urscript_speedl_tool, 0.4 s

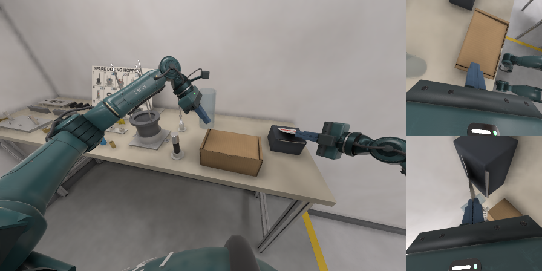R 363 305 409, -44 37 82, -12 88 -46, 0. L 13 261 441, 57 82 -9, -14 -1 -99, 0. Base. Head 13 37. Camera 427, 0 60 80, 100 0 0

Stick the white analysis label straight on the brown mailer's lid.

speedl(in_tool([-0.134, -0.090, -0.014, 0.00, 0.00, 0.00]), a=5) # right
rq_move(255) # right
speedl(in_tool([0.000, 0.000, 0.000, 0.00, 0.00, 0.00]), a=5) # left
rq_move(255) # left
set_base([0.000, 0.000, 0.000])
set_head([0.00, 0.00])
